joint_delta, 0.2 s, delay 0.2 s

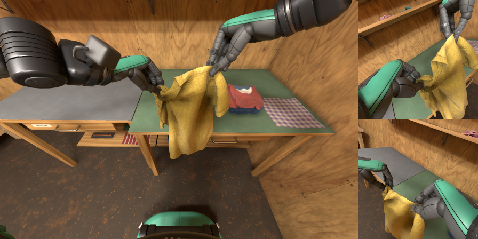R joints 94 63 -57 126 92 -67 49, 428 -81 1160, -3 42 -91, 91 39 15, 0, tips 16 40 125, 22 52 126, 3 47 125, -12 47 122, -28 49 109. L joints 122 70 -99 140 66 -46 68, 428 64 1098, 20 -39 -90, -88 33 -33, 0, tips 18 -49 122, 21 -64 125, 4 -50 126, -13 -52 122, -28 -54 109. Torso joints 243. Base. Head 0 40. Camera 139 0 1294, 68 0 -74, 0 -100 0

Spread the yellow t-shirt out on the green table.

R500500500498501500498500t503532484i497480491m502492496l500500500 L491493498498483505518500t501475486i498516494m501509495r500500500 B500500500
